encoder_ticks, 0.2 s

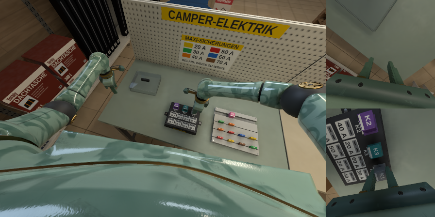R joints 69 20 -112 74 95 -67 -2, 438 -123 57, -1 1 -100, 99 -13 -1, 27. L joints 32 29 -20 66 70 -110 -29, 482 384 96, 0 0 -100, -93 -37 0, 40. Torso joints 547. Base. Camera 82 11 686, 47 8 -88, 17 -99 0
2836,2278,778,2895,3124,1286,2025,27,2413,2382,1825,2798,2849,792,1719,40,547,0,0,2048

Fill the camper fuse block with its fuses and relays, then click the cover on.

2824,2270,780,2874,3120,1294,2013,1,2415,2381,1824,2793,2848,794,1717,40,547,0,0,2048
